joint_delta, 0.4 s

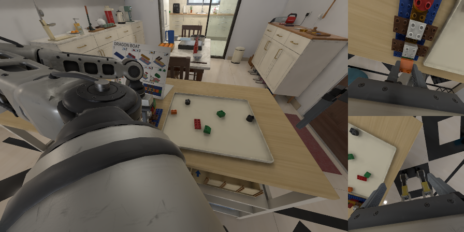R joints 111 9 -88 86 -69 96 -102, 402 26 263, 0 0 -100, 0 -100 0, 110. L joints 76 136 -92 137 98 -82 53, 110 421 91, -12 -17 -98, 80 -60 1, 31. Torso joints 371. Base. Head 62 44. Camera 79 72 447, 34 63 -70, 88 -47 0

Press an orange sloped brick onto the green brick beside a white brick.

R500499500499500500500500 L498491487492491511499469 B500500500 E499500
